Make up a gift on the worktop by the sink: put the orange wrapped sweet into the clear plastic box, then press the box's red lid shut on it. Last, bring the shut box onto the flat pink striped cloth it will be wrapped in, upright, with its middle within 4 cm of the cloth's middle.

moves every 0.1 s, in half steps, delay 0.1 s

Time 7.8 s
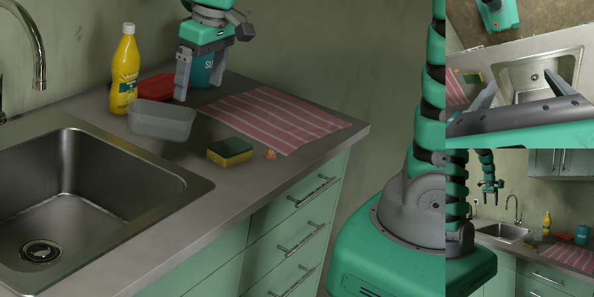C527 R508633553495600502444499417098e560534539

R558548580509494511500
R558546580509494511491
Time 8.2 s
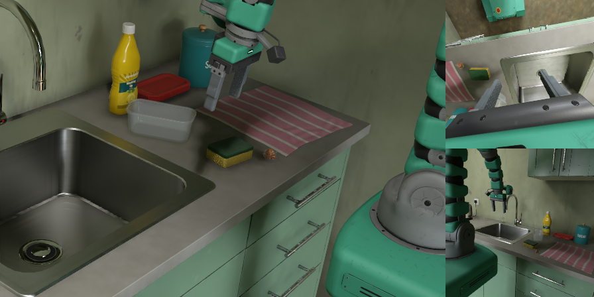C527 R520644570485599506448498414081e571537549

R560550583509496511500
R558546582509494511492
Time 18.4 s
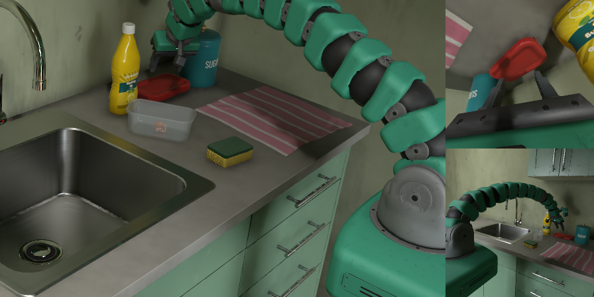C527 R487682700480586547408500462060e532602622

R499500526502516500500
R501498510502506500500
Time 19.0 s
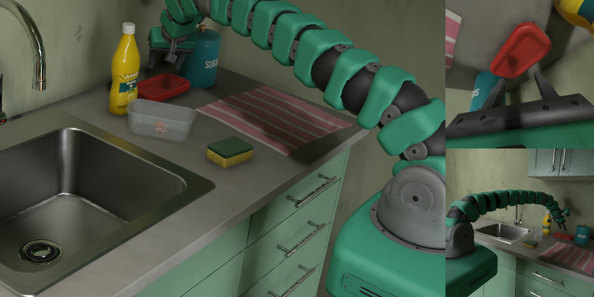C527 R486682707486585551403500474060e527612624

hold
hold
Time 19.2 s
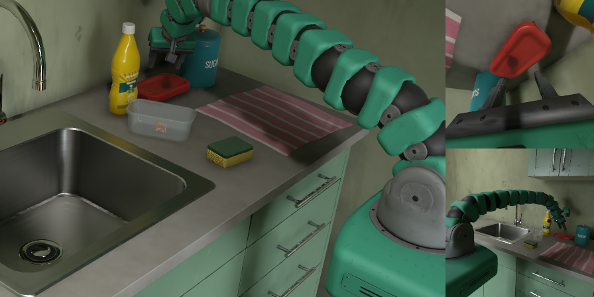C527 R486682707486585551403500474060e527612624

hold
R502494498
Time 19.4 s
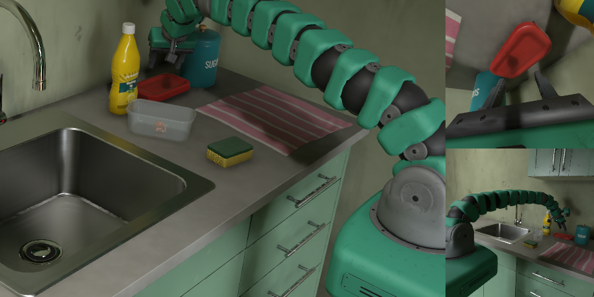C527 R486682707486585551403500474060e527612624

hold
hold
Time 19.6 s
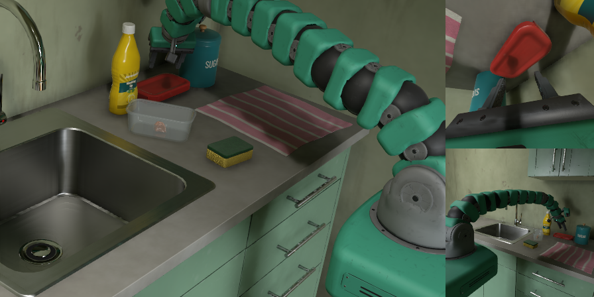C527 R486682707486585551403500474060e527611624

R502498500
hold
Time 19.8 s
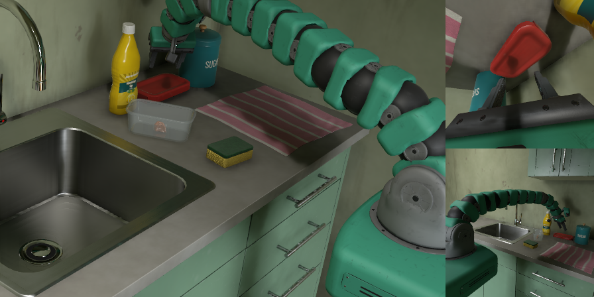C527 R486682707486585551403500474060e527611624

R500506502
R495524508
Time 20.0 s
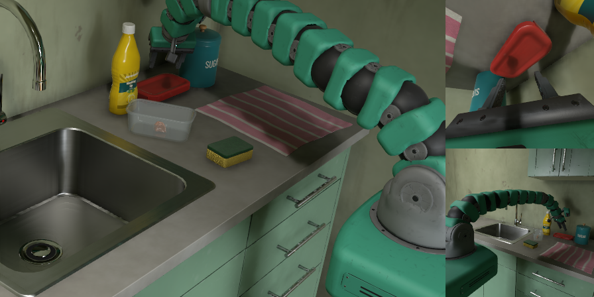C527 R486682707486585551403500474060e527611624

R493542513502502500500
R490554517
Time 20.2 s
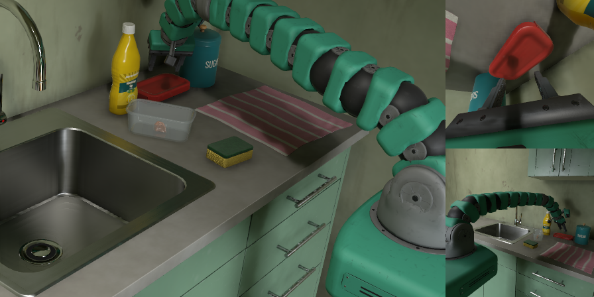C527 R485685709486585551403500474060e526614625

R491554513
R495538512
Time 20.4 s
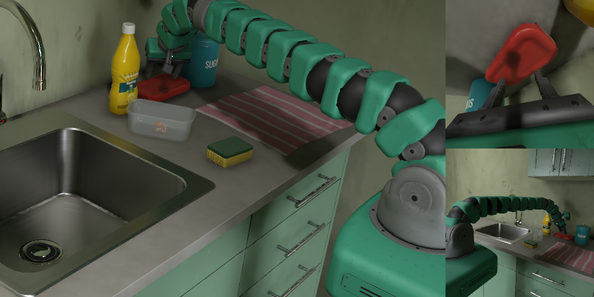C527 R484691711487585551403500475060e525622626

R504522504500498500500
R511506495502492500500
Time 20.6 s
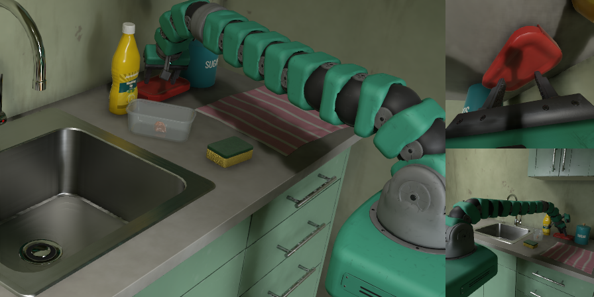C527 R484695711487585551403500475060e525629627

R518502484500484502500
R525500472500480500500
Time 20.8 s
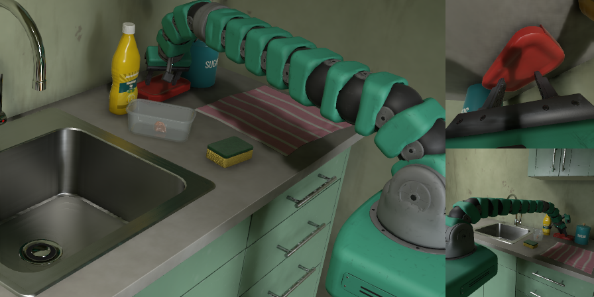C527 R485696711485584551404500471060e526627627

R529500471500476500500
R527500469498476500500
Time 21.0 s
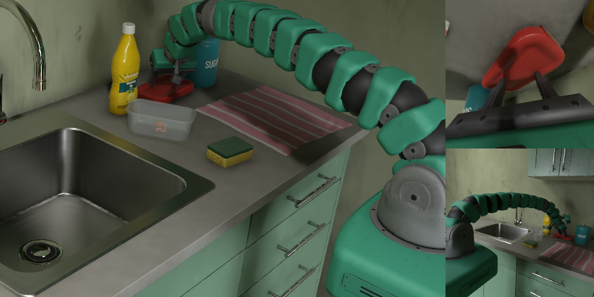C527 R488696708481584550407500464060e529619627

R531500477498478500500
R524500480498482498500
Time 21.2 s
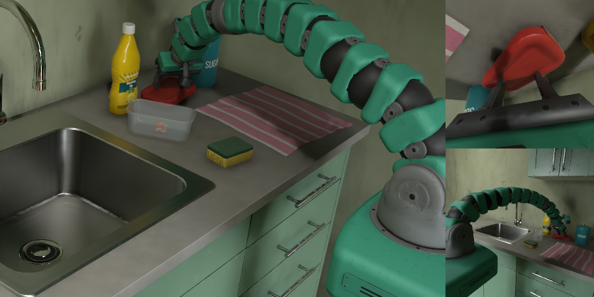C527 R490696705476584549410500456060e534613627

R517496490
R510488497496500500500
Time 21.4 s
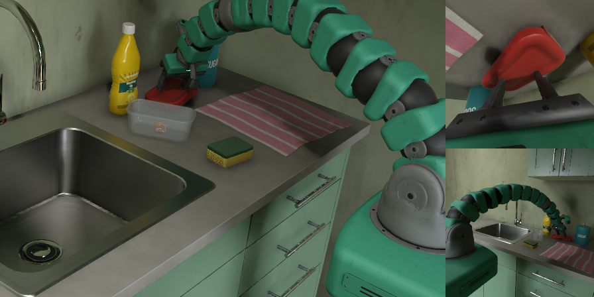C527 R493696703474584547413501451060e537609628

R504482498498512500508
R504484500498526500500
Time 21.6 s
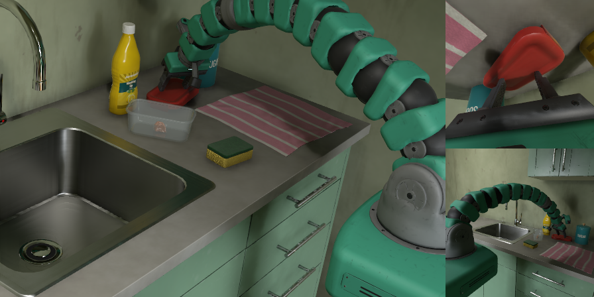C527 R493695703474585547412500452060e538608628

R504486498498534500513
R506488501498538500500
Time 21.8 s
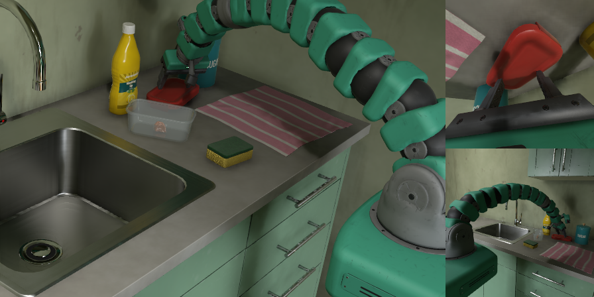C527 R494694703479585548408499462079e536608627

R504488498498540500510
R504490498500540500500
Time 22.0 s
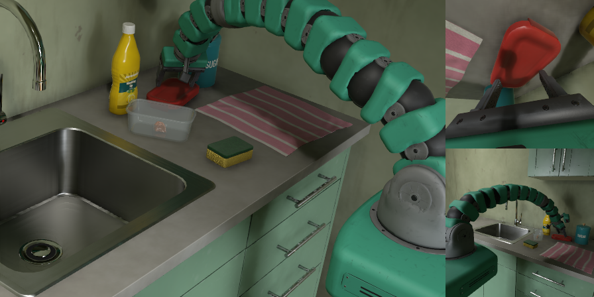C527 R494693703486586550403499475089e533608625

R502486498500538500510
R504486496500538498500
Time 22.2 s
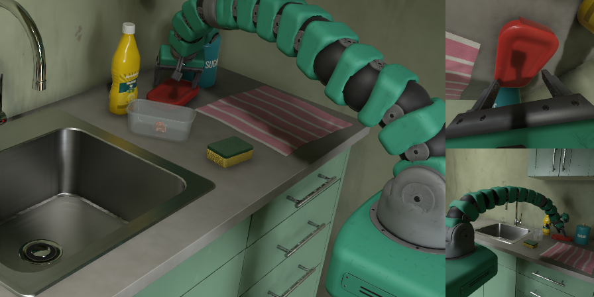C527 R495692703493586551401499489099e529610622

R504490498498540498510
R503492494498540498500
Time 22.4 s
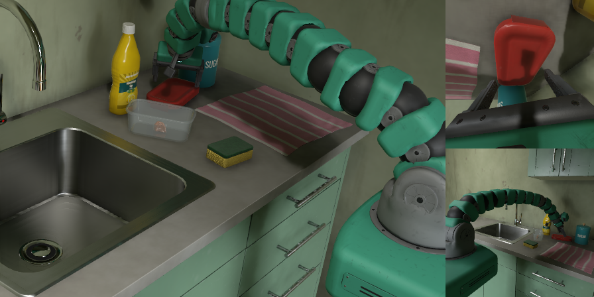C527 R495691703501586551400499503109e526613621

R502488496500538500500
R501490492500536498500
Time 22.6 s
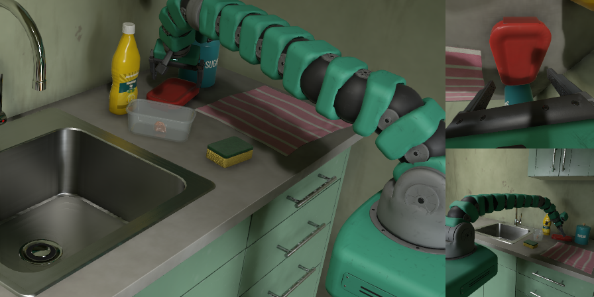C527 R496690703508587549402499517109e522618619

R501494494500530498500e481556510
R501500494500518500500
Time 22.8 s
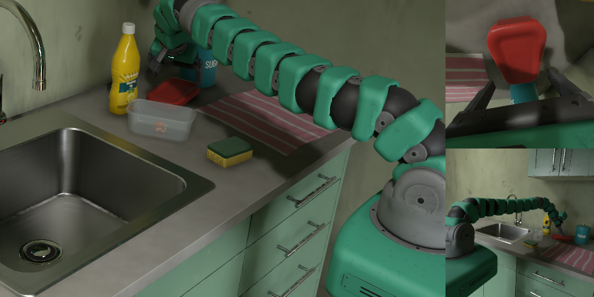C527 R496689702514587548404500529109e519625619

R503498494
hold
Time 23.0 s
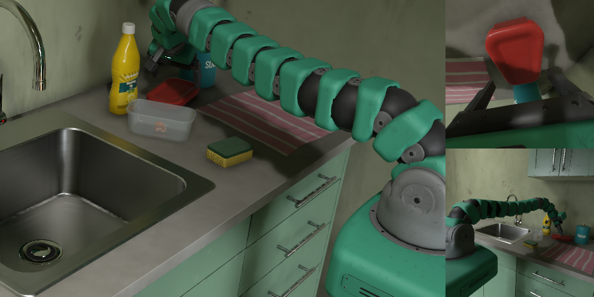C527 R496689702517587547406499534109e518628620

hold
hold
R498508504
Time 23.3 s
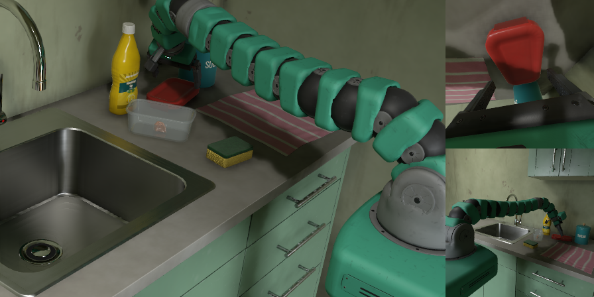C527 R495689702517587547406500534109e518628620

R495520508
R497534508498500500500
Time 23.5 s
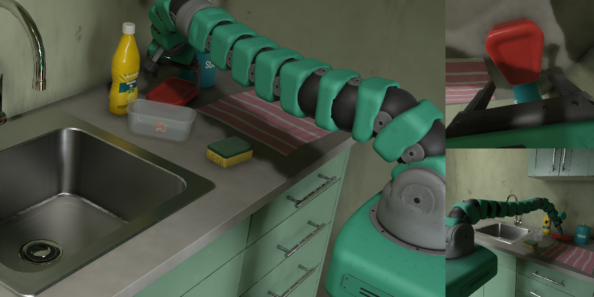C527 R495689702517586547406500534109e518630621

R500536500
R502536500e514528516
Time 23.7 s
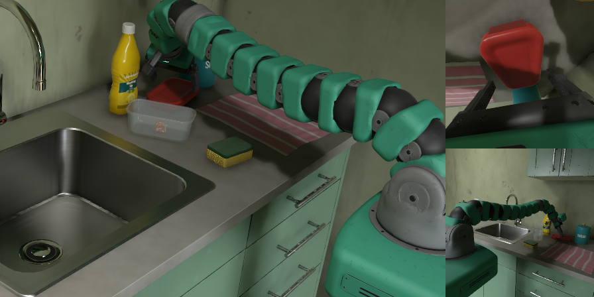C527 R494692703517586547406500534109e519634623

R498528496500502502500e511540509
R504514498e504532502
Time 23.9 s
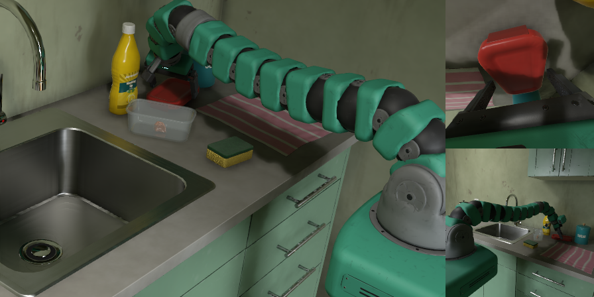C527 R494698703517587547406500534109e520637624

hold
hold
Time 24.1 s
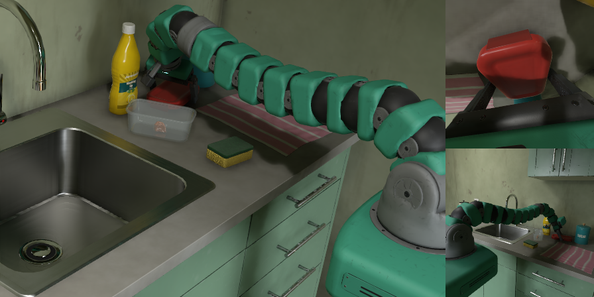C527 R494700702517587546406500535109e520641624

R502496500500498500460
R500496498500498500460
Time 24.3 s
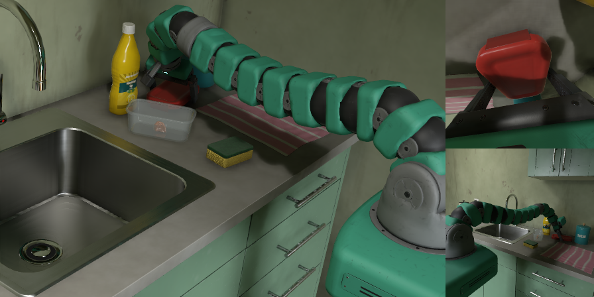C527 R495700703517587546406500535109e520641624

R502498498500500500460
R502498498500500500490
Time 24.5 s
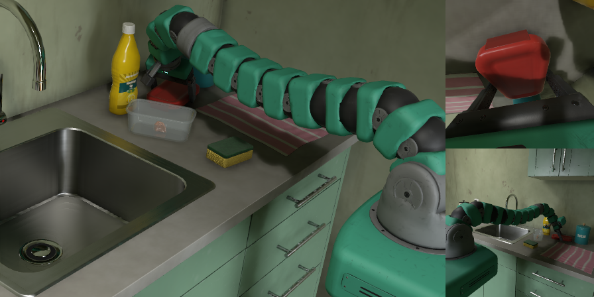C527 R494700703517587546406500534098e520642624

R502498500500500500490
R502498500500500500490
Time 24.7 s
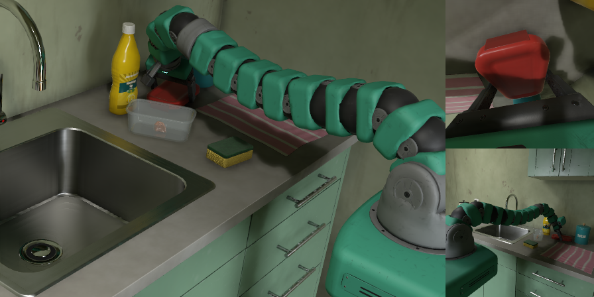C527 R494700703517587547406500534097e520643624

hold
hold
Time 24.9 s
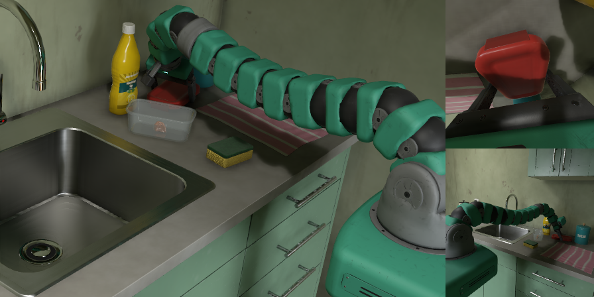C527 R495700703517587547406500534097e520642624

hold
hold
R504474496500498498500
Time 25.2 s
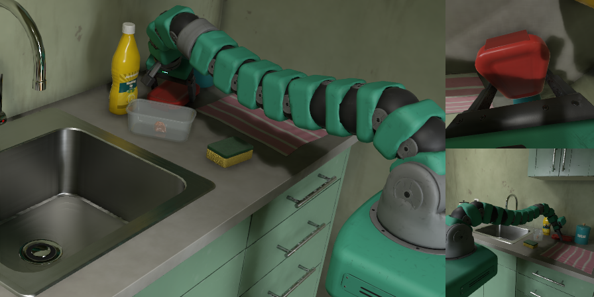C527 R495700703517587547406500534097e520643624

R507458491500496498500
R507470489500496500500
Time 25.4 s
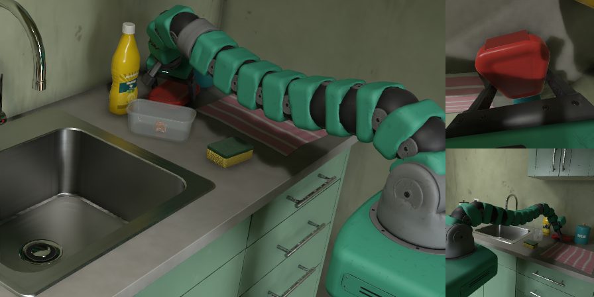C527 R495698703517587547406500534097e520643624

R507486491498494500500e494508485
R505484490500492498500e490500477
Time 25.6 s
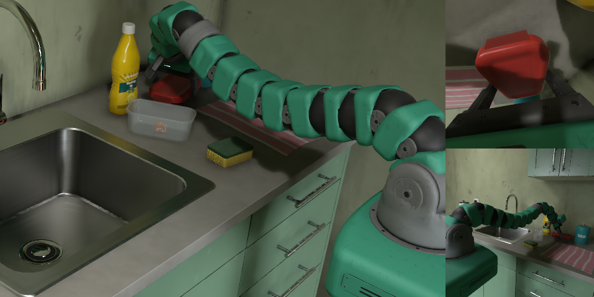C527 R495695701516587547405500532097e521646623

R503468488504490498500e493492469
R503470486504490498500e495484467
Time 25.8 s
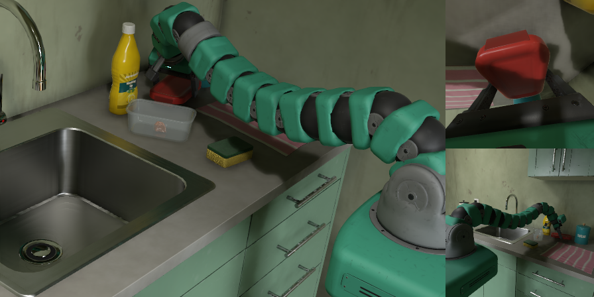C527 R496695701515588546405501530097e520647622

R503478488502492498500e497476470
R505482488502492500500e501478474
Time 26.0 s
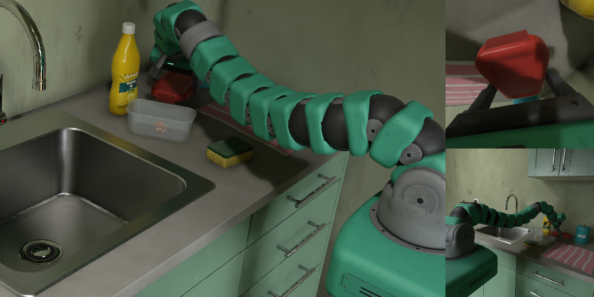C527 R496692699513587548403500526097e520645618

R507482487502492500500e504486476
R505484486500494500500e506494485
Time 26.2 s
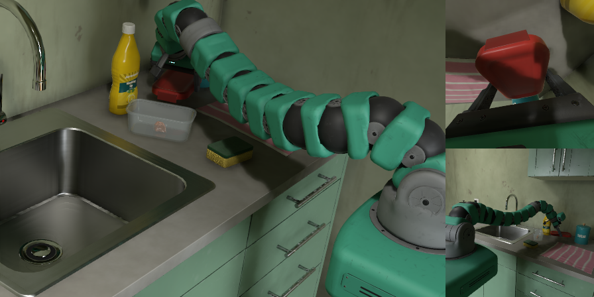C527 R496690698511587549403500523097e520643616

R505484486500492500500e508492483
R508480477500486500500e515490469
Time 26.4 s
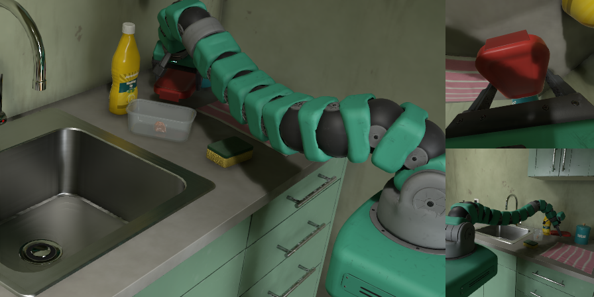C527 R497689697510586549402500521097e521642614

R512472465502480498500e517482454
R512468461502478498500e516472447
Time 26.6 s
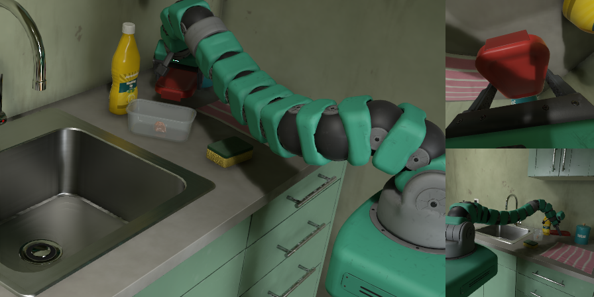C527 R497688696508587549402500517097e522640611

R516466478502486500500e511460457
R520470498504496502500e499444472
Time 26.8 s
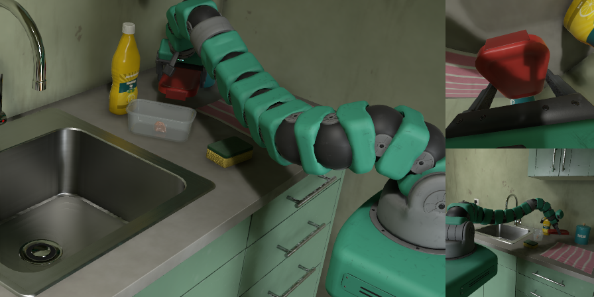C527 R499684691503586551400499507097e524637605

R516480500e492438479
R505490486500496498500
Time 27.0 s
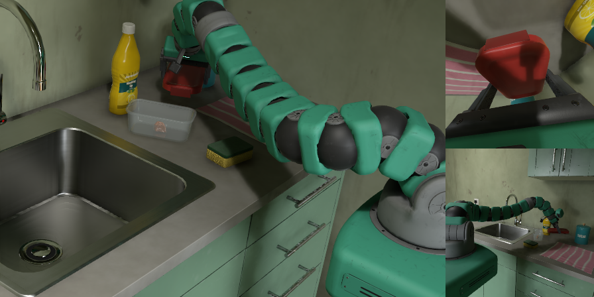C527 R501681691501586551400498505097e525632602

R494498477498490498500
R494498481500490498500
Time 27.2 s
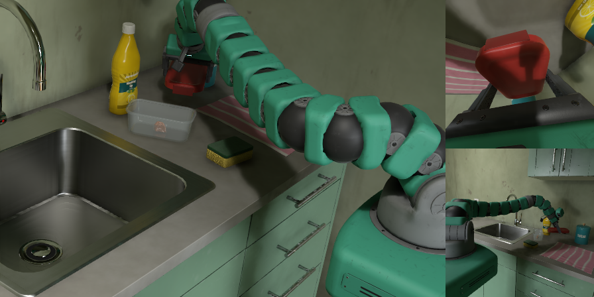C527 R502680689501586551400498504097e524627600

R503490488500494498500
R507486491500496500500
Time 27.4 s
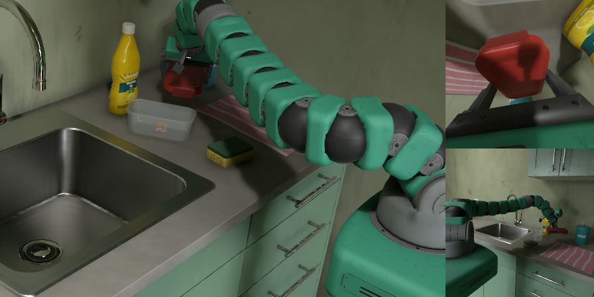C527 R501681687499586551400499500097e524626597

R503490488500494500500
R501490486500492500500e520418502
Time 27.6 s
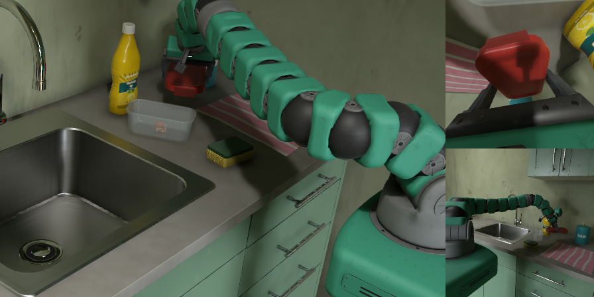C527 R501680687499586551400500499097e524621596

R507492489e525432507
R509490491498496500500e529444509
